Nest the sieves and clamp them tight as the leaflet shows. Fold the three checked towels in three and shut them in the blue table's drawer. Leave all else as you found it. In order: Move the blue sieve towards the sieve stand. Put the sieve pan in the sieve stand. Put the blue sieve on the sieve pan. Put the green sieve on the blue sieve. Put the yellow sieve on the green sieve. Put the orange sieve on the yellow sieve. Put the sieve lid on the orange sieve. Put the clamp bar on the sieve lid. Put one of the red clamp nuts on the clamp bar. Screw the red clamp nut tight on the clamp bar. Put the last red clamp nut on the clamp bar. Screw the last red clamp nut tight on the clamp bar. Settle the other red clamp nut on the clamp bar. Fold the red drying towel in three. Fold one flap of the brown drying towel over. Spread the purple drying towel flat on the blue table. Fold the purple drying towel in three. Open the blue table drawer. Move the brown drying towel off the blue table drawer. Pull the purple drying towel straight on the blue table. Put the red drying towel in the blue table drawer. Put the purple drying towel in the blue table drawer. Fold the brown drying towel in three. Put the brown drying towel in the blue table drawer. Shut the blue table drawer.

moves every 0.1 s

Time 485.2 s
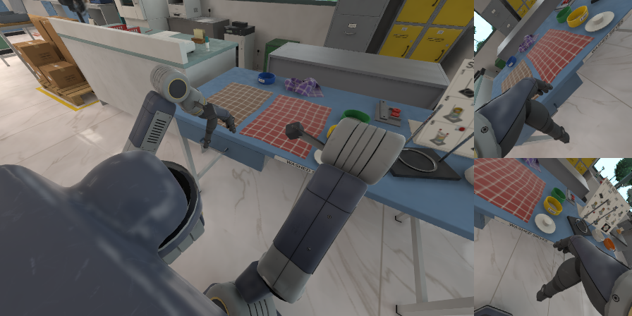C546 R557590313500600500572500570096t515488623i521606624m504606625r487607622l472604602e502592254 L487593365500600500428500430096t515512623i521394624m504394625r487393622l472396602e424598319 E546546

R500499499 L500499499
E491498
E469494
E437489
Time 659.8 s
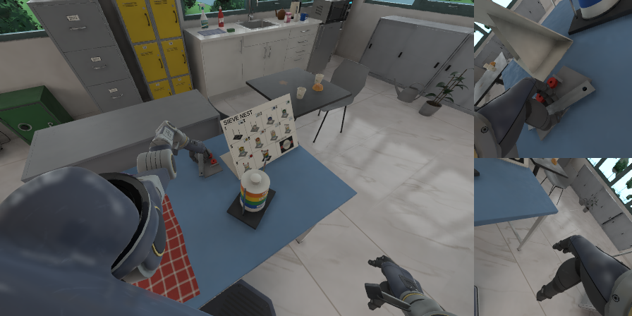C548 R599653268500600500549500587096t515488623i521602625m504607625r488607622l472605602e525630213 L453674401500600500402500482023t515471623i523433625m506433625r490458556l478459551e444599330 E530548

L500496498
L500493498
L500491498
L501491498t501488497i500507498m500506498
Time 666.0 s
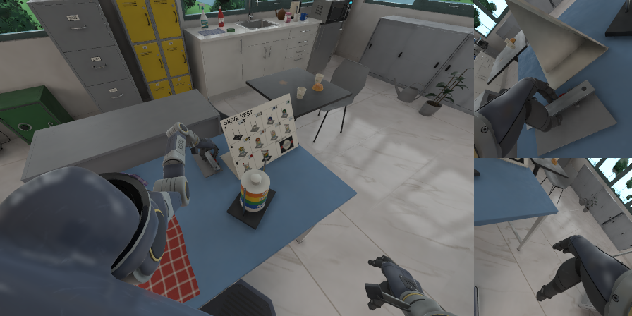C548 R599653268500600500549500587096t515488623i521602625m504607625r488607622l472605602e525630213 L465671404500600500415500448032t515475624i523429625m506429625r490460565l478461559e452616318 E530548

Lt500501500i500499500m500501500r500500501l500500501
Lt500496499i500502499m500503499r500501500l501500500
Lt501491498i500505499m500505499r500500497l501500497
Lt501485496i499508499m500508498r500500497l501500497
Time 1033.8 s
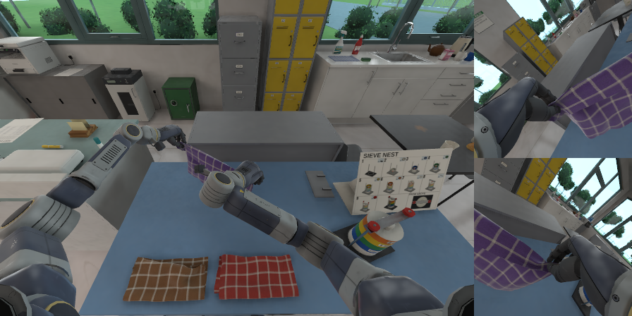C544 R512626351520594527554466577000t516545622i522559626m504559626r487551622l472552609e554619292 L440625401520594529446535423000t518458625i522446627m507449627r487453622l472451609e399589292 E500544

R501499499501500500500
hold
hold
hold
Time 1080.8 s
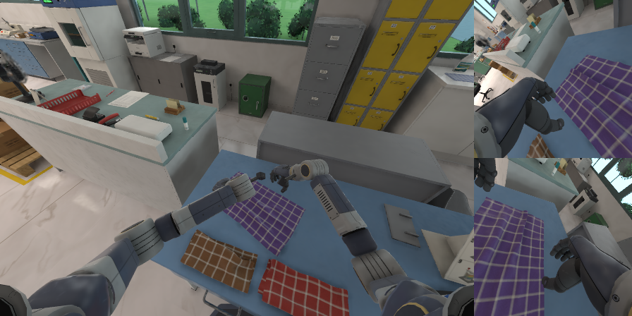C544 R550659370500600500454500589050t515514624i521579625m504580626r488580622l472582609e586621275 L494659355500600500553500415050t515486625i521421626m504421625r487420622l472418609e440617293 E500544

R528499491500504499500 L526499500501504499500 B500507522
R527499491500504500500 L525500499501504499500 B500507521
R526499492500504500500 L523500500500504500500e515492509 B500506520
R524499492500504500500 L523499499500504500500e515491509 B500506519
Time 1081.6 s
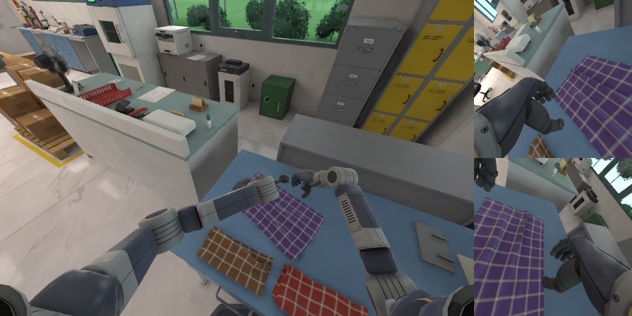C544 R571659364500600500465500594050t515514624i521579625m504580626r488580622l472582609e589625265 L514659355500600500544500410050t515486625i521421626m504421625r487420622l472418609e453612299 E500544

R515499493500503500500 L515499498500503499500 B499504513
R513499493 L513499497500502500500 B499503512
R512499494500502499500 L511499497501502500500 B500503510
R511499495 L510499498 B500503508
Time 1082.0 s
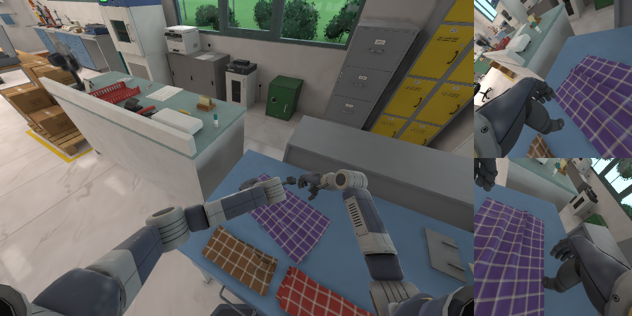C544 R577659362500600500468500595050t515514624i521579625m504580626r488580622l472582609e590625262 L520659354500600501541500409050t515486625i521421626m504421625r487420622l472418609e457611300 E500544

R508499496500501500500 L507500499500501500500 B500502507
R505499496500501500500 L505499499500501500500 B500502506
R504499496500501500500 L504499498500501500500 B500501504
B500501502
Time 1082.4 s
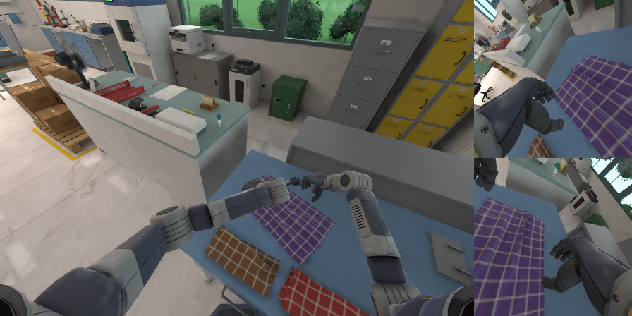C544 R580659360500600500469500595050t515514624i521579625m504580626r488580622l472582609e590626261 L522659354500600500539500408050t515486625i521421626m504421625r487420622l472418609e459610299 E500544

R500499498
hold
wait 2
R499502499e501502501 L499502499e501503500
R499509499e501510501 L499509499e501510500
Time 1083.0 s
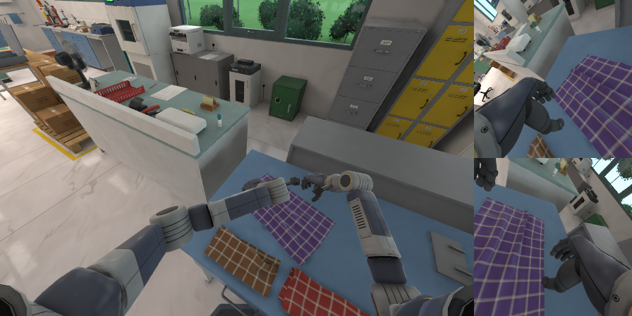C544 R580659360500600500469500595050t515514624i521579625m504580626r488580622l472582609e589626261 L522659354500600500539500408050t515486625i521421626m504421625r487420622l472418609e459610299 E500544

R499517499e500518501 L499518499e501517500
R499523499e499521501 L499524499e501521500
R499525499e499521500 L499525499e501521499
R499523499e500520500 L499522499e501520499
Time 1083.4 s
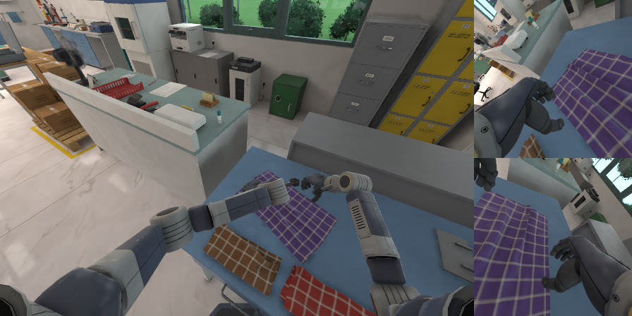C544 R580661360500600500469500595050t515514624i521579625m504580626r488580622l472582609e589627260 L522661354500600500539500408050t515486625i521421626m504421625r487420622l472418609e459611299 E500544

R499518499e500519501 L499518499e501519500
R499515499e501519502 L499515499e500518501
R499510499e503516503 L499510499e500516502
hold
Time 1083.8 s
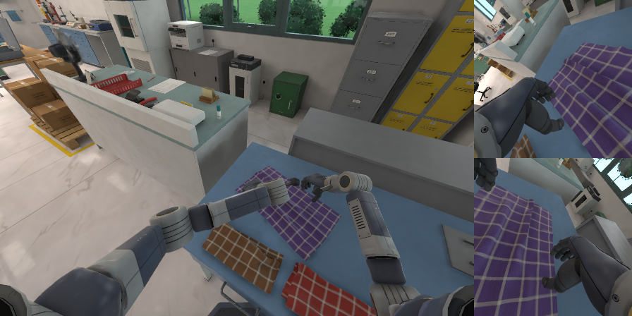C544 R580660360500600500469500595050t515514624i521579625m504580626r488580622l472582609e589626261 L522660354500600500539500408050t515486625i521421626m504421625r487420622l472418609e459610299 E500544

hold
hold
hold
hold
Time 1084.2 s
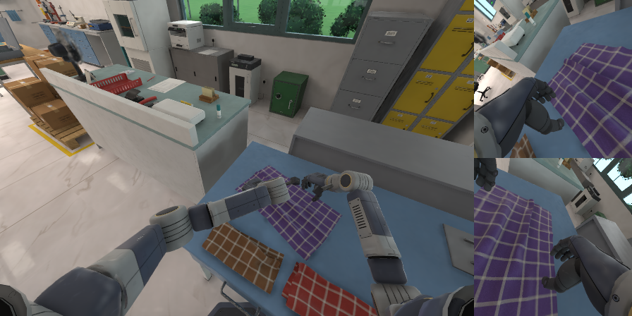C544 R580659360500600500469500595050t515514624i521579625m504580626r488580622l472582609e590625261 L522659354500600500539500408050t515486625i521421626m504421625r487420622l472418609e459610300 E500544

R498500501500499500500
R496500504500497500500m500499500l500499500 L500500499500499500500r500501500
R493500509500495500500 L500501498501497500500
R491500513500493501500t500501500r500499500 L501501497501496500500t500499500
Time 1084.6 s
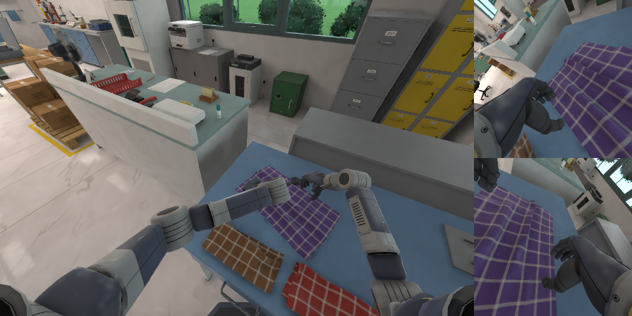C544 R578660362500600500465500594050t515514624i521579625m504579626r488580622l472582609e590624263 L522659354500600501541501409050t515486625i521421626m504421625r487420622l472418609e460610299 E500544

R489500516501492501500 L501502497501495499500
R488501518501491501500i500499500m500499500 L501501498501495499500i500501500r500501500l500501500
R487501519500490501500 L501502497501495500500m500501500
R487501519500489501500t500501500r500499500l501499500 L502501497502495500500t500499500m499500500
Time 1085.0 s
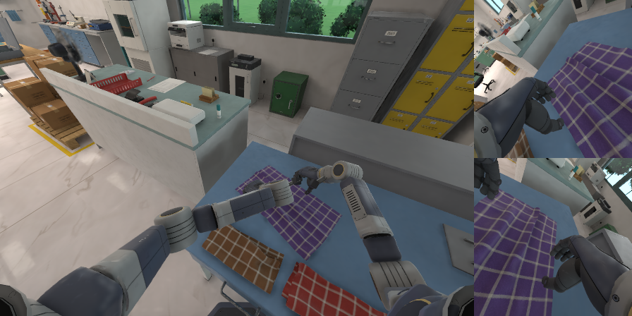C544 R574660369498600500454499589049t515515624i521579625m504578626r488579622l472582609e592619272 L523660353501600502547501412049t515485625i521421626m504421625r487421622l472419609e462610299 E500544

R487501519501489501500 L501502497502495500500m500501500
R487501519501490502500l500499500 L501502497501495499500i500501500l500501500
R487501518501490502500 L501501497501494499500m500501500
R487501518501490501500t500501500m500499500 L501501497501494500500t500499500r500501500
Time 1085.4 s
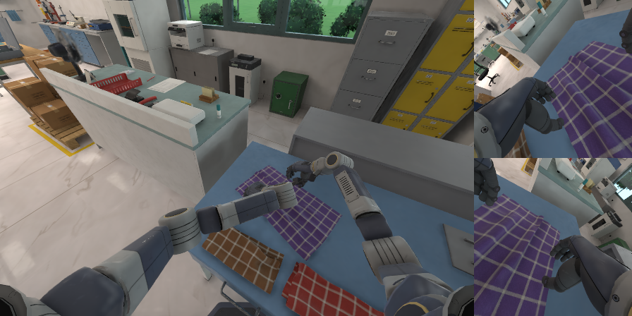C544 R568661379495600500439497579047t515516624i521578625m504578626r488579622l472580609e590613283 L524661352501600504555503417047t515484625i521422626m504422625r487421622l472420609e465610298 E500544

R488502517501491501500i500499500 L501502497501495500500
R490503514500492501500 L500504498501496500500
R493506509500494500500 L500507498
R495508505501497500500 L500509498500499500500
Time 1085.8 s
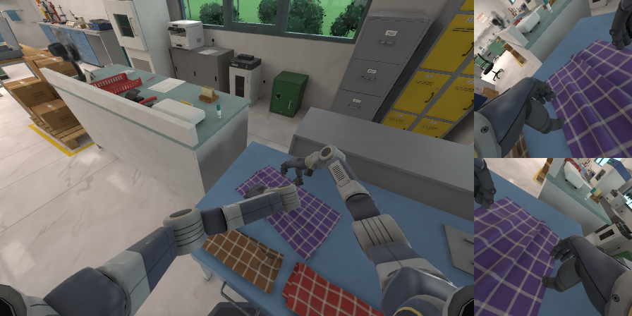C544 R564663385494600499430497572046t515516624i521578625m504577625r488579622l472580609e586607293 L525663352501600505560504420046t515484625i521423626m504422625r487422622l472420609e468610297 E500544

R498508501 L499509498500499500500
R499508499 L499508499
R499506498500500500500 L500506499
R499503499 L499503499
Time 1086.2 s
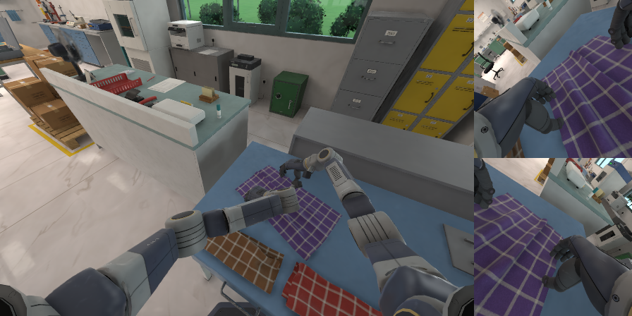C544 R564667386494600500429496571046t515516624i521577625m504577625r488579622l472580609e584607294 L525667352501600505560504420046t515484625i521423626m504422625r487422622l472420609e469610296 E500544

L499501499
R499499499
hold
hold
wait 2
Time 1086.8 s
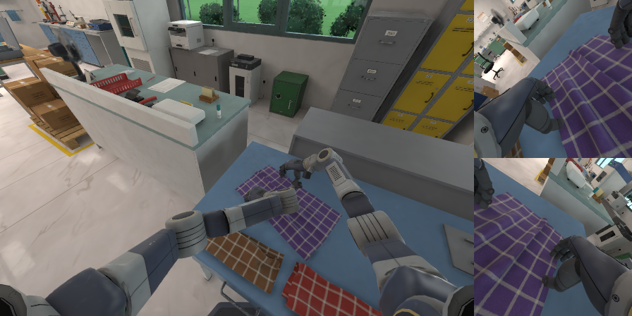C544 R564668386494600500429496570046t515516624i521577625m504577625r488579622l472580609e584607294 L525668352501600505560504420046t515484625i521423626m504422625r487422622l472420609e469610296 E500544

R497498498 L497499499
hold
R498499498
hold
hold
